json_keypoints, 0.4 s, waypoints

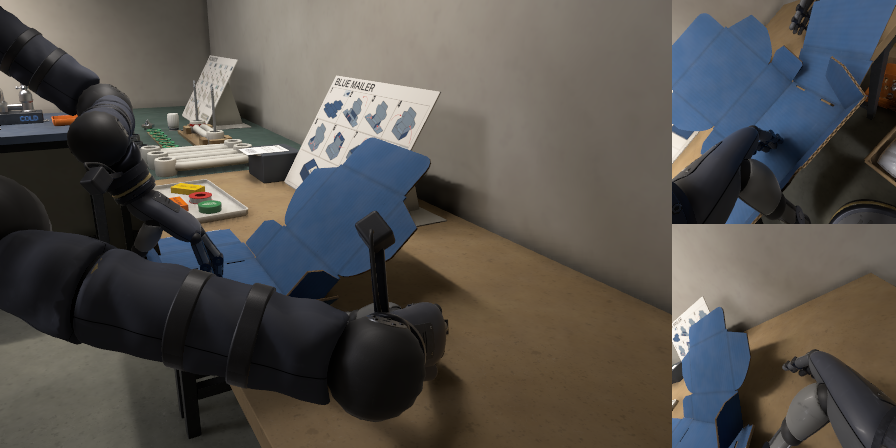R 529 -443 861, 2 91 -41, 99 -8 -14, 96, tips 17 -30 115, 22 100 126, 4 107 126, -13 107 121, -28 104 102. L 347 -174 826, -15 5 -99, -95 26 16, 96, tips 15 13 123, 21 -106 124, 4 -106 125, -13 -107 122, -28 -104 102. Base. Camera 248 -892 1170, 43 84 -34, 89 -45 1
{"right": {"points": [527.5, -552.1, 910.0, 472.1, -438.0, 869.2, 586.6, -447.1, 853.1], "thumb": [16.7, -29.7, 115.0], "index": [21.5, 100.2, 126.0], "middle": [3.9, 106.6, 125.5], "ring": [-12.8, 107.2, 121.2], "little": [-28.1, 104.2, 102.3]}, "left": {"points": [365.5, -179.9, 944.7, 292.2, -158.8, 835.4, 402.6, -189.4, 817.0], "thumb": [15.1, 12.7, 122.7], "index": [20.7, -105.6, 124.0], "middle": [4.0, -105.9, 125.0], "ring": [-12.6, -107.0, 121.9], "little": [-28.4, -104.2, 102.0]}, "base": [0.0, 0.0, 0.000]}

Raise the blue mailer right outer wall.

{"right": {"points": [529.4, -502.7, 908.8, 461.3, -392.4, 877.7, 572.9, -393.3, 846.3], "thumb": [16.8, -29.8, 114.9], "index": [21.6, 101.9, 125.4], "middle": [3.8, 106.3, 125.8], "ring": [-12.8, 107.0, 121.2], "little": [-28.5, 104.1, 101.6]}, "left": {"points": [371.3, -180.7, 931.8, 292.7, -157.4, 826.7, 401.5, -189.0, 802.2], "thumb": [15.1, 12.2, 122.9], "index": [20.6, -105.6, 123.7], "middle": [8.0, -118.4, 123.5], "ring": [-12.5, -106.3, 122.0], "little": [-28.5, -104.2, 102.0]}, "base": [-0.5, 0.0, 0.001]}
